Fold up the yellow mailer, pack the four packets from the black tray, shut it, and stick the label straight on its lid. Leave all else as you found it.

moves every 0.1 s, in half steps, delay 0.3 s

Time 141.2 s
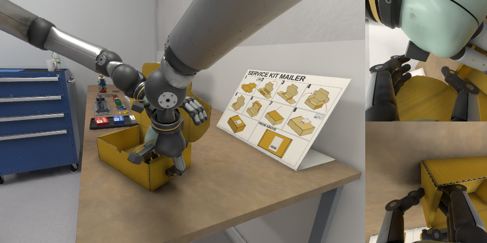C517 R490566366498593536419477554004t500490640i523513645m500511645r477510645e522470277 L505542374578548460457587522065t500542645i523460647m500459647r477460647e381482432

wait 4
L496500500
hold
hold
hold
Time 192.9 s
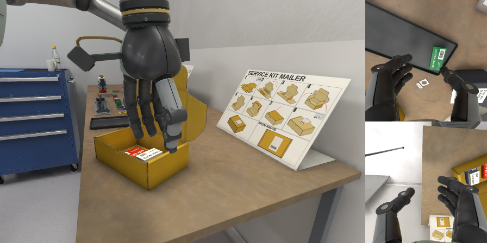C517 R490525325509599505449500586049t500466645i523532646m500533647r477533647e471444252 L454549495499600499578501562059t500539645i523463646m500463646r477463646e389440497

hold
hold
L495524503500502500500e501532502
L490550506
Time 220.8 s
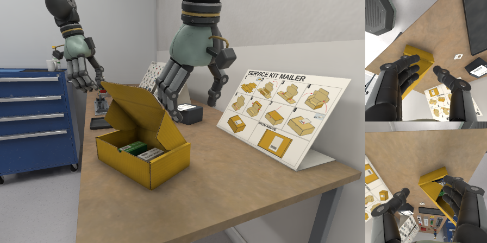C517 R504518353498596527413512452071t500455645i523543647m500544646r477544646e517425262 L429519418527596503532489594028t500524645i523478646m500478647r477478647e337422408

R449442586488470479500 L605520553508532507500e647536464
R438480574492482486500 L601528537507528505500e642550455
R430512564 L595540514506520503500
R430528555501498497500 L582552486
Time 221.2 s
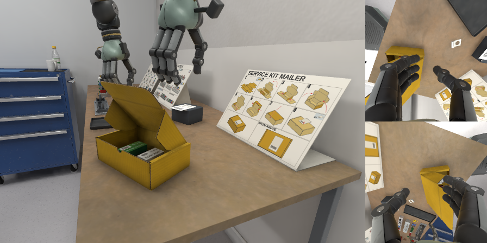C517 R498503371507599515433516428071t500455645i523543647m500544646r477544646e505411286 L451522430518598501558489580028t500524645i523478646m500478647r477478647e367421404

R441526542e461516556 L571560467503502498500
R468514520 L562562463
L558562461502500499500
L553560459
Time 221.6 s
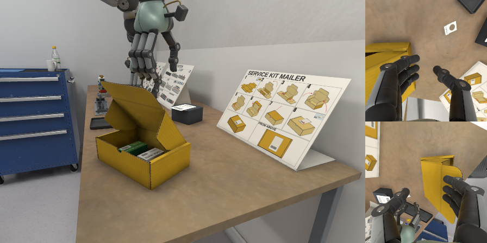C517 R483505385511599513438517423071t500455645i523543647m500544646r477544646e492411305 L471532431516599501568489573028t500524645i523478646m500478647r477478647e393432395

L544558459
L522554462
L507542471
L498520485
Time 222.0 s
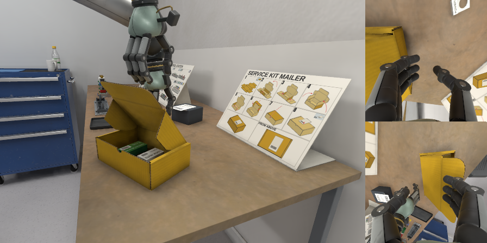C517 R481506386511598514438518424071t500455645i523543647m500544646r477544646e489411308 L483546423516599501568488572028t500524645i523478646m500478647r477478647e406447385

hold
L495496498
hold
Re493496504
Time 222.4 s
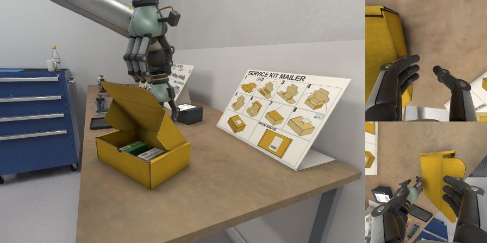C517 R481506387511598514438518423071t500455645i523543647m500544646r477544646e490411308 L486553418516599501568488572028t500524645i523478646m500478647r477478647e409454381

Re481480504
Re471468505
R498496497e464464506
Re462464505
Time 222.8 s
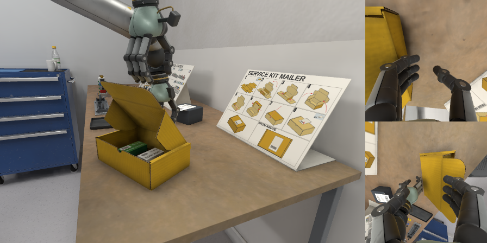C517 R481507387511598514438518423071t500455645i523543647m500544646r477544646e489411308 L486553418516599502568488572028t500524645i523478646m500478647r477478647e409454381

R498500497e463470507 Lt500499500m500501500r500502500
R489514488499500503500e490496506 Lt500495500i500504500m500504500r500505500
R476534477499498503500e521526504 Lm500505500r500506500
R469544474498498501500e536546507 Lt500495500i500504500m500505500r500506500
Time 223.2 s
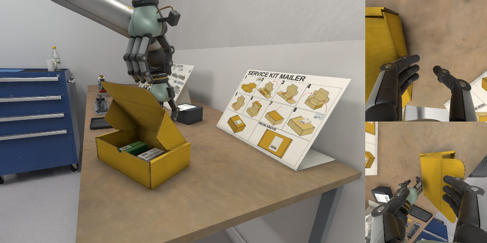C517 R481506387512598514438518423071t500455645i523543647m500544646r477544646e482402308 L486553418516599502568488572028t500524645i523478646m500478647r477478647e409454381

R467544473497498502500e529548511 Lt500495500i500504500m500505500r500505500
R463542475494498506500 L494502494t500495500i500504500m500505500
R461544476494500506500 L490508490500498500500i500504500
R463546479495500503500 L488510486t500495498i500502500m500502499r500504499
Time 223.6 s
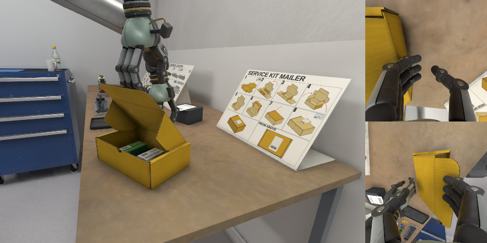C517 R476514382510599513439516423071t500455645i523543647m500544646r477543646e484405309 L486553418516599501568488572019t500519645i523482646m500483647r477484647e409454381

R466550480497500502500 L488510486500498500500t500499500i500500501m500501500r500501500
R471550482 L492506491i500501500
R475554484m500501500
R480556484503500498500r500502500
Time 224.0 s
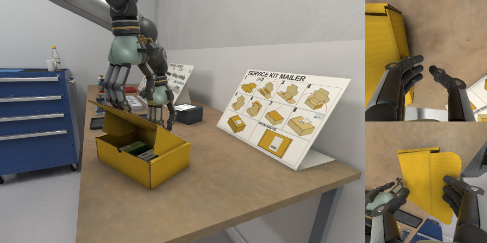C517 R469524378507599508439511422071t500455645i523543647m500543646r477543646e486412311 L485555416516599502567488573010t500514644i523486646m500487646r477487647e408454382

R482558485509500495500 Li500501500
R483558486509500492500e495532519
R484558488509500492500e497542520
R487558489517500486500r500501501e511560515
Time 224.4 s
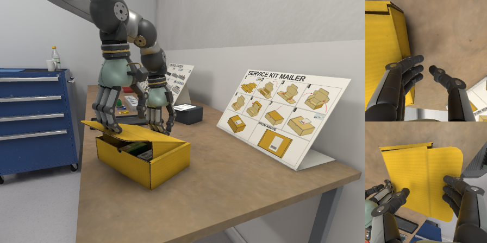C517 R464536375507599510439512422071t500455645i523543647m500544646r477544646e487418315 L485556416516599502567488573010t500515645i523486646m500487647r477487647e408454383

R491558491529500479500e516576512
R497550499537500472500e503574517
R503540505541500468500e493578520
R504526507530500476500e489556518
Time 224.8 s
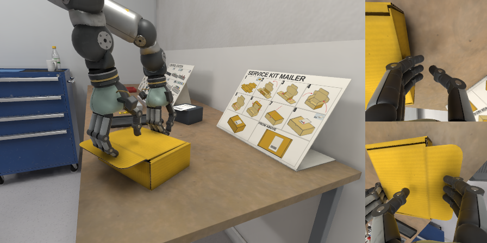C517 R462549373516597520440526424071t500455645i523544647m500544646r477544647e487428318 L484556416516599502567488573010t500515645i523487647m500487647r477487647e408454383

Re495528507
R503502505 Lm500499500r500499500
hold
Rm500499500 Lr500498500
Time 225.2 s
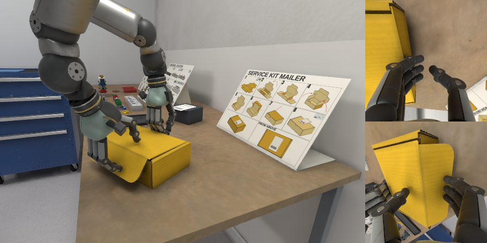C517 R462556373532586541447552433072t500455645i523544646m500544646r477545647e487442322 L484556416516599502567488573010t500515645i523487647m500488646r477488647e408454382

Ri500500501r500499500
hold
Lm500498501
Rr500498500 Lr500497501
hold
R498488497499500503500
R491470489496500505500m500499501 Lr500497501
R488458484491500508500 Lm500498500
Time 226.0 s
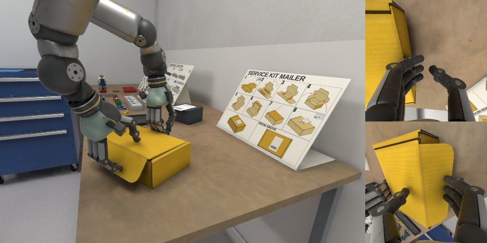C517 R462556373532586541447552432072t500455645i523544646m500544646r477545647e487442322 L484556416516599502567488573010t500515645i523487647m500487647r477488646e408454382

R488454484487500510500 Lr500497501
R490452487485500511500m500500499 L496498497502500499500
R491452489484500512500m500500499 Lr500497501
R492466493487500510500r500500499
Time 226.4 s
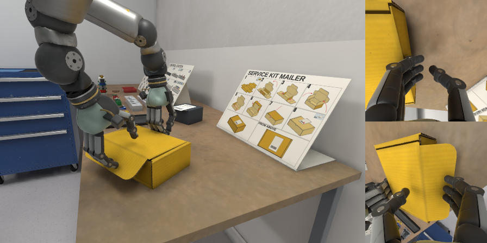C517 R460551371529588537446547430071t500455645i523545647m500544647r477544647e489438320 L485556416516599501567488573010t500515645i523487647m500487647r477487646e408454382

R496484497i500500499
Rr500501500
hold
R499500498t500499500m500501500
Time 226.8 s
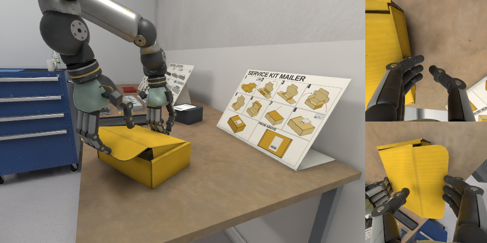C517 R458542369521594528442535426071t500455645i523544647m500543646r477543647e492431316 L485556416516599502567488573011t500515645i523487647m500486646r477487647e408454383

R497510495495500503500t500496500i500504500m500504500r500504500 Lm500500501
R496522493491498508500t500492500i500507500m500508500r500507500 L496500500500498500500r500498500
R503528501491498508500t500489500i500510500m500510500r500510500 Le507520492
R509526511494500506500t500488500i500511500m500511500r500511500 Lm500501500
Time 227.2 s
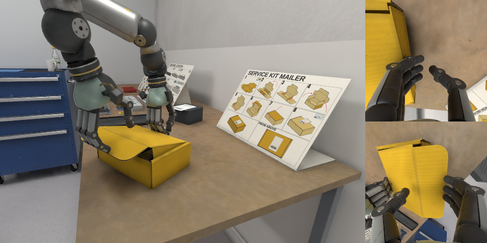C517 R458542369521594527442534426071t500455645i523544646m500544646r477544647e492431316 L485556416516599502567488573011t500515645i523487647m500486647r477486647e408454383

R513514520t500487500i500512500m500512500r500512500 Lm500501499
R516502525t500489500i500510500m500510500r500510500
R519490526500500500500t500493500 Lr500499500
R519484526t500496500
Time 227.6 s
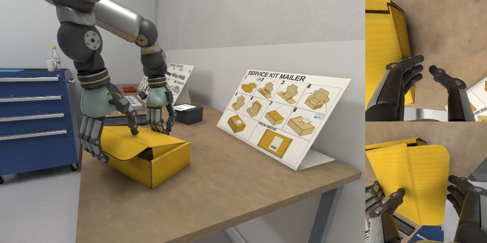C517 R460548370516597521441526424094t500444645i523555647m500555647r477556647e493435316 L484556416516599502566488574011t500515645i523487647m500486647r477486647e408455382

R519482526e493488504
R520484528 Lr500499501
R521488529
R522492531r500498500
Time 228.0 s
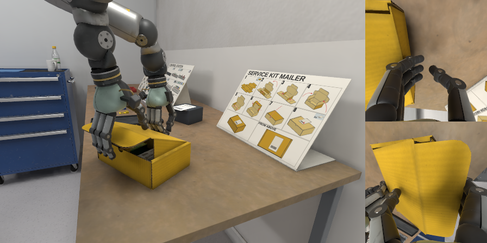C517 R464546375515597520441526423110t500435645i523564646m500564646r477564647e493435316 L484556416516599502566488574010t500515645i523487647m500487646r477487646e408455382

R522496531i500498501 Lm500498501r500497501
R521500529m500498501
R520504528i500497501r500497501 Lm500497501r500496501
R519504526m500497501
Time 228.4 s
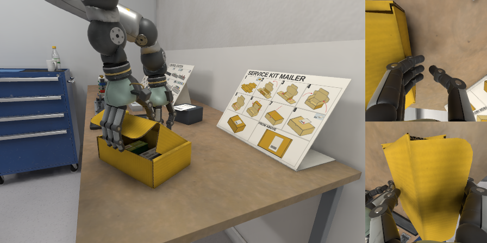C517 R468544381515597520441525423113t500434645i523565646m500565646r477565646e492434316 L484556417516599502566488574009t500515645i523488646m500488646r477488646e408455382

R512502518i500497501
Ri500497501 Lm500497501r500495501
hold
Rm500498501
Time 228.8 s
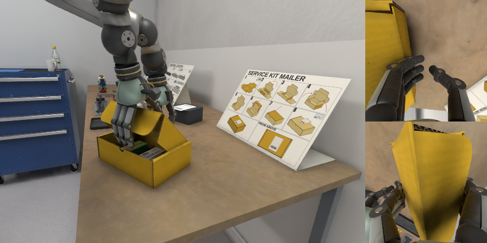C517 R473545387515597520441525423112t500434645i523564646m500564646r477564646e491435317 L484556417516599502566488574009t500515645i523487646m500488646r477488646e408455382

Lm500497501r500494502
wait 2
R490484487503500496500t500503500i500499500m500501500 Lm500497500
R480470472t500506500i500501500r500501500
R474464466505498497500t500509500i500501500r500501500
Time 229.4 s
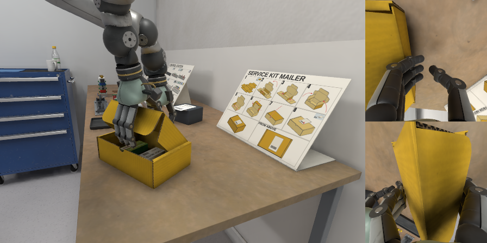C517 R473545387515597521441526423111t500434645i523563647m500564647r477563647e491435317 L485556417516599502566488574010t500515645i523487646m500487647r477488647e408455382

R473462465505498497500t500510500
R472462463504500495500t500508500
R472462463504500495500t500506500m500501500 Lm500501500r500497500
R473458465504500495500t500505500e497466490 Lm500502500r500498500
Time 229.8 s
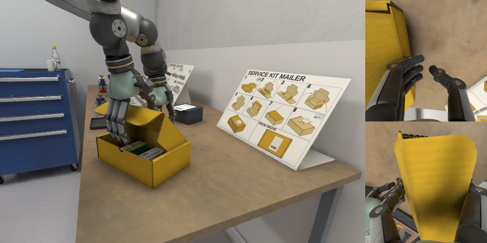C517 R469539382517596524443529424106t500441645i523564647m500564647r477563647e493431315 L484556416516599502566488574012t500515645i523487646m500486647r477485647e408455382

R475456468505500497500e494464490
R482450476505500497500t500503500 Lr500499500
R488448484504500495500
R493466492t500502500 Lr500499500
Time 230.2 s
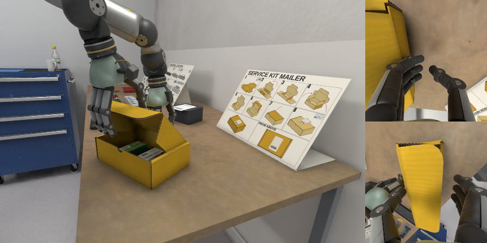C517 R463530375520594527444534425100t500448645i523564647m500565647r477564647e493425312 L484556416516599502566488574011t500515645i523487646m500486647r477485647e408455382

R496488497t500502500
Lr500499500
Lr500499500
Rt500501500 Lr500500501
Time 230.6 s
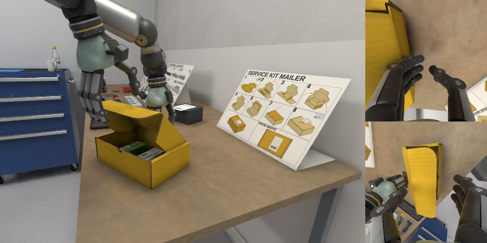C517 R461522372522593530445537426097t500450645i523564647m500565647r477564647e492418309 L484556416516599502566488574011t500515645i523487646m500487647r477485647e408455382

Rt500501500 Lr500500501
Rt500493500i500499500m500499500r500498500
Rt500504501i500493501m500493501r500493501 L495498498r500501500
Rt500493500i500497500m500498500r500498500 Lr500501499
Rt500498500i500496500m500496500r500496500
Rt500501499i500494499m500495499r500494499
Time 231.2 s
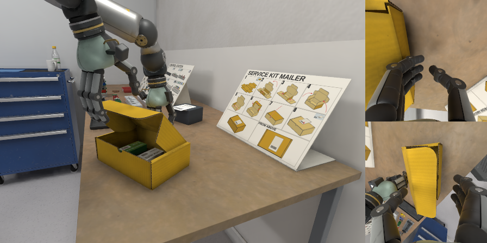C517 R461522372522593530445537426098t500449645i523564647m500565647r477563647e492418310 L484556416516599502566488574011t500515645i523487646m500487647r477486647e408455382

Rt500504499i500491499m500491499r500491499
Rt500505500i500490500m500490500r500490500
Rt500504500i500489500m500489500r500495500
Rt500504500i500494500m500495500r500494500
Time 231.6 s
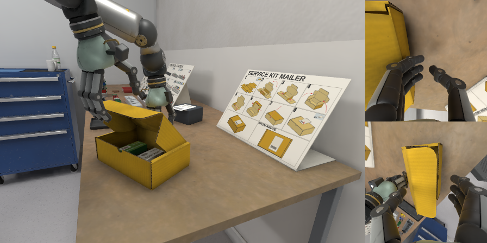C517 R461522372522593530445537426091t500449645i523556647m500558647r477556647e492418310 L484556416516599502566488574011t500515645i523487646m500487647r477487646e408455383

Ri500495500m500495500r500495500
Rt500498500m500496500
Rt500499500
Rm500499500
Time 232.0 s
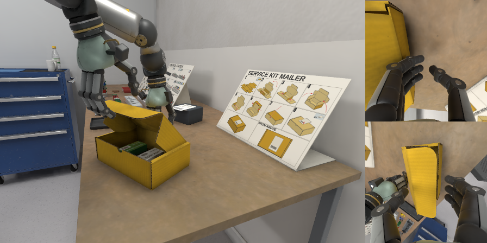C517 R461522372522593530445537426077t500453645i523546646m500548647r477547646e492418310 L484556416516599502566488574011t500515645i523487646m500487647r477487646e408455383

R502492508t500512499i500493500m500494500r500492500
R514478529t500502500i500499500m500499500r500499500 L493498495500498500500
R522476543502502499500t500507500i500497500m500496500r500497500
R521494541t500497500i500503500m500502500r500503500 L494498497
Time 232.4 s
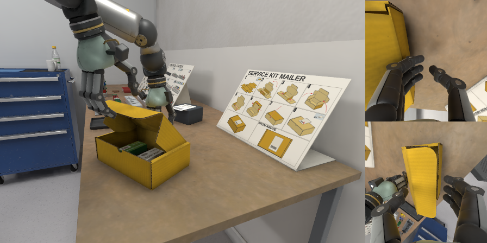C517 R462522372522593530445537426074t500452645i523544647m500545647r477545647e492418310 L484556416516599502566488574011t500515645i523487646m500487647r477487646e408455383

R515518526
R507528512
R501532502502500499500 Lr500499501
R496534497503500498500
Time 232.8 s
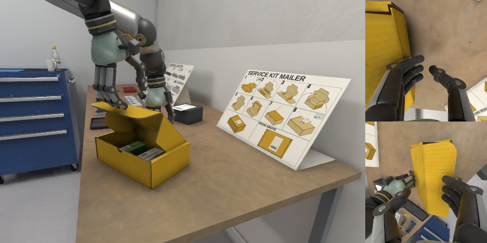C517 R466520380523593530444538426067t500457645i523542647m500542647r477542647e491418310 L484556416516599502566488575010t500515645i523487646m500487647r477488646e407454383

R495536496
R495534496503500498500 Lr500498500
R499532498e497518511 L496498497m500499500
R500534500m500498500
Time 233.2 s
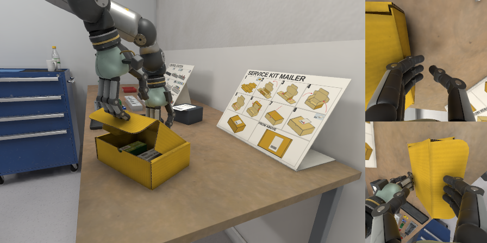C517 R466527381523592531444539427072t500455645i523543647m500545647r477544647e492422312 L484556416516599502566488575010t500515645i523487646m500487647r477488647e407454383

R503534505500500500500
R507532508498500501500 Lr500498501
R512528516495500503500i500498500r500498500
R514524522491500508500i500497500m500496500 Lm500498501r500497501
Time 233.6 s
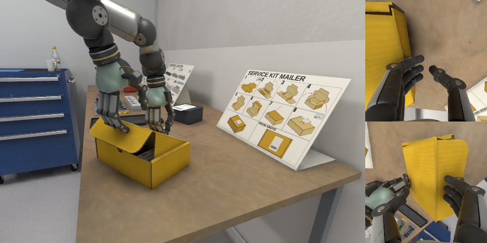C517 R466535381524592531444539427073t500455645i523545647m500545647r477545646e491426315 L483556416516599502565488575010t500515645i523487646m500488646r477488646e407454383

R514516522491500508500i500496500r500495500 Lm500497501
R511508515i500495500m500494500 L495504491500500500500r500495501
Ri500494500m500493500r500493500 Li500496501m500495502
Ri500493500m500492500r500492500 Lm500494502r500494502
